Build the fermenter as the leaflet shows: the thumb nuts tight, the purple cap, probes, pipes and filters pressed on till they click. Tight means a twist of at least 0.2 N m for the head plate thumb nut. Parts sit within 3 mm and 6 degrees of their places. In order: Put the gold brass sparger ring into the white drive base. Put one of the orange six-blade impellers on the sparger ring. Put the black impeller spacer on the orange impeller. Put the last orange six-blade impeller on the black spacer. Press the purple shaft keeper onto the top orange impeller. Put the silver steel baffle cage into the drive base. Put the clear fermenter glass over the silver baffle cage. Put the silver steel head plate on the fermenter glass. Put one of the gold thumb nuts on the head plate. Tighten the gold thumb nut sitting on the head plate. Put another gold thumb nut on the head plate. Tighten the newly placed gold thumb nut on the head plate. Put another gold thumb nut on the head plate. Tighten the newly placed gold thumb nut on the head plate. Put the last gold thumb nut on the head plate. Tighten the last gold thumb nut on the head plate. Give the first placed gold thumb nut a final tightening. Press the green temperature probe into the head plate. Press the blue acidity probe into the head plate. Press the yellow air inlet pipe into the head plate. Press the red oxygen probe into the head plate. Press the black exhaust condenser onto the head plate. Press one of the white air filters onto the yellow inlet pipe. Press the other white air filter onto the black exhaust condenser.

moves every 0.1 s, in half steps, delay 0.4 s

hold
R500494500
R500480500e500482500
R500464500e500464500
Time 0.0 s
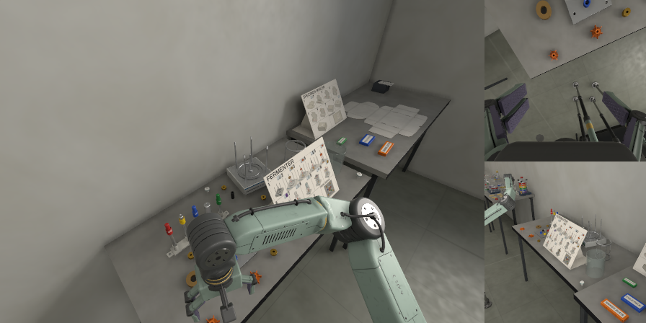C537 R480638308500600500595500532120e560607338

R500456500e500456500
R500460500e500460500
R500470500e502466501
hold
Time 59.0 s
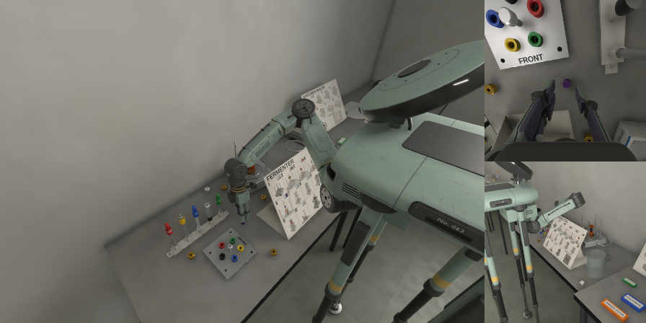C537 R489694416505600492447510584036e555600468

hold
R500500500500500500464
hold
hold
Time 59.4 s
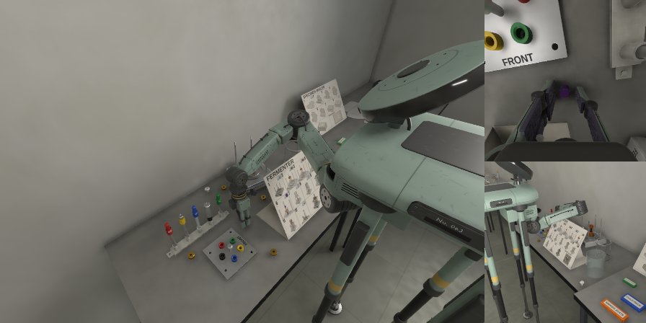C537 R489703416505599491447510584036e554614474

hold
hold
hold
hold
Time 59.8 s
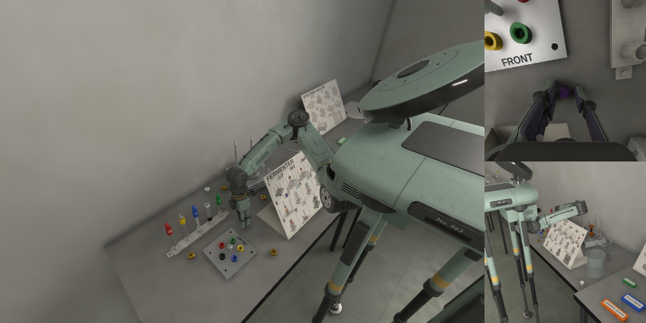C537 R489703416505600492447510584029e554615474

hold
hold
hold
hold
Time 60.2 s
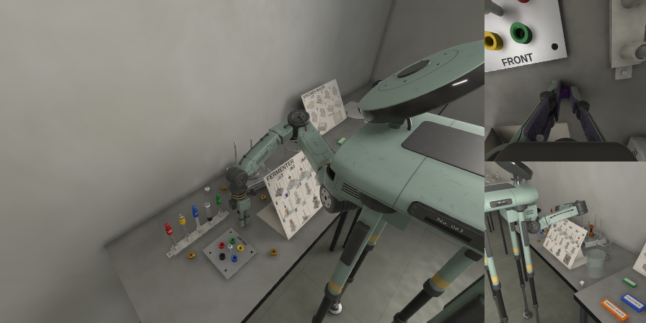C537 R489703416505600492447510584016e554615474

hold
R500488500
R501472502
R506448520e533506510
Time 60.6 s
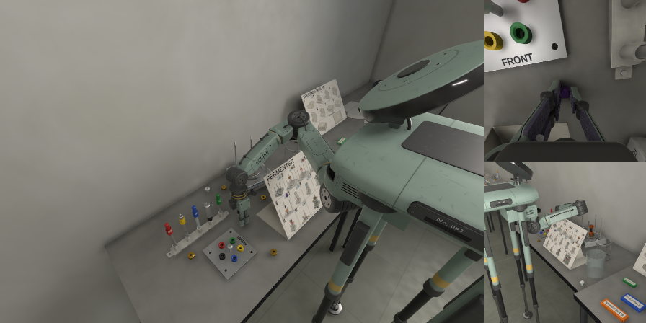C537 R489703416505600492447510584015e554615474

R514428541e554504513
R522422560
R526424574502502499500
R529430581e578496506
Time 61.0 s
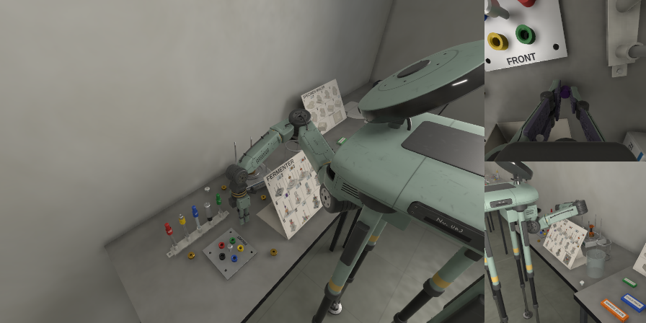C537 R489699416505600492447510584015e555613474

R531436585e572516508
R531438587503500501500
R532440589503502501500
R533442588
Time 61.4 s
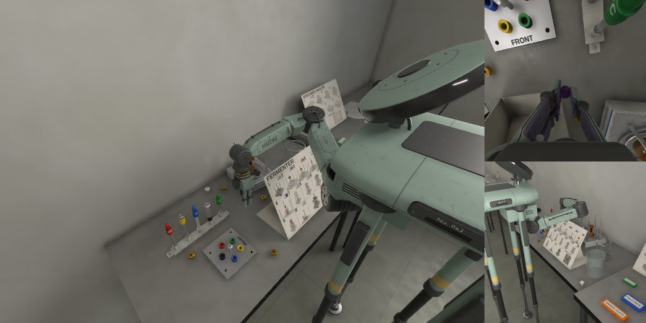C537 R494683430505600492448509585015e569612476

R534444590e551488491
R530446590502500499500e538484489
R523446590e525486491
R512444595503502501500e510486493
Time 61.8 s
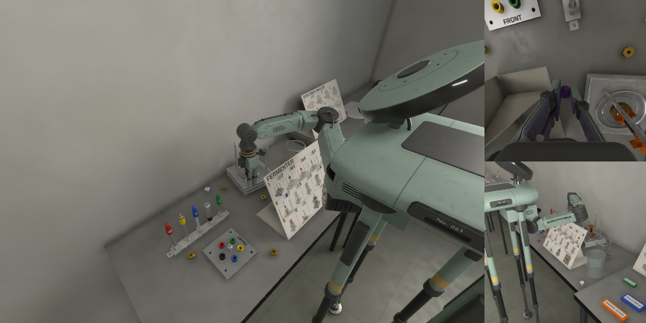C537 R500670448504600493448508585015e584614476

R499448594e495474492
R486448592e474468493
R476450592e459476496
R472460575e455488501
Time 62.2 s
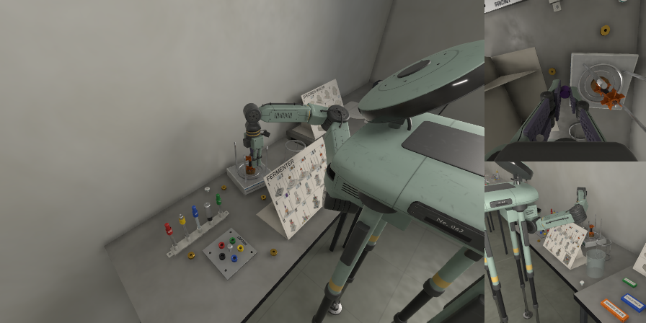C537 R506657468504600493449508585015e593611474

R475472554e462492501
R485484529
R494496509
hold
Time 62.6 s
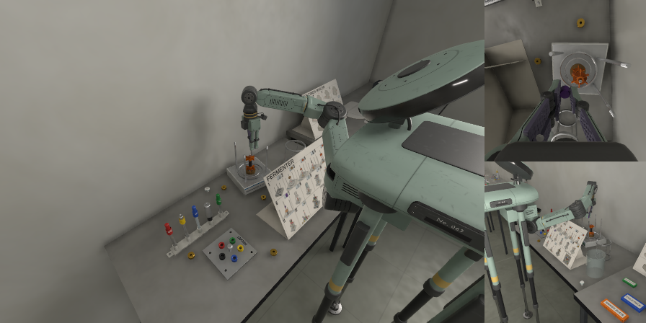C537 R503647487504600493449508586015e588606473

hold
R498532501
R498564501
R498582501e512534511
